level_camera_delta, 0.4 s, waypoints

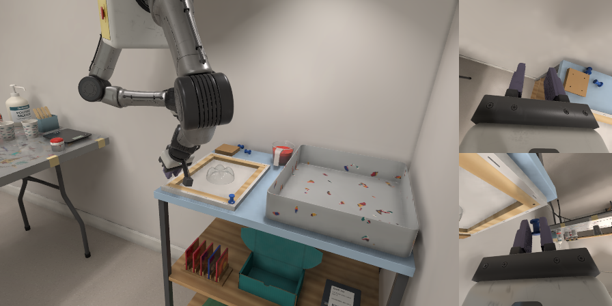R -183 444 904, -36 83 43, -76 0 -65, 17. L -169 365 1305, 22 61 76, 96 0 -27, 36. Base. Camera 518, 1 38 93, 100 -3 0

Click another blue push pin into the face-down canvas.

R501514500500500500492 B500500500
